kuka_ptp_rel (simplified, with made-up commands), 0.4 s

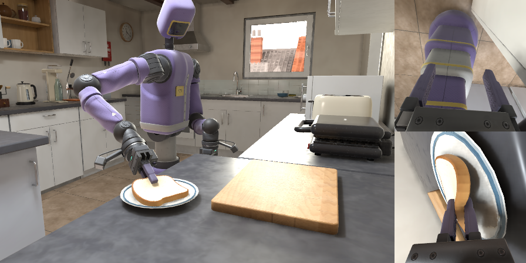R joints -62 61 34 99 -1 -17 -9, 263 -502 457, 73 -39 -56, -49 26 -83, 10. L joints 10 0 -50 96 6 -101 51, 224 -31 341, 0 0 -100, 0 -100 0, 68. Torso joints 433. Camera 650 -1074 708, -41 89 -18, 91 42 0

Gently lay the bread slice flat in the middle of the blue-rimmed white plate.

R: PTP_REL {A1 -1.83, A2 1.42, A3 1.47, A4 -0.01, A5 3.42, A6 -0.20, A7 -1.55}
R: GRIP(10.0)
L: PTP_REL {A1 0.02, A2 -0.01, A3 0.01, A4 0.06, A5 0.00, A6 -0.08, A7 0.00}
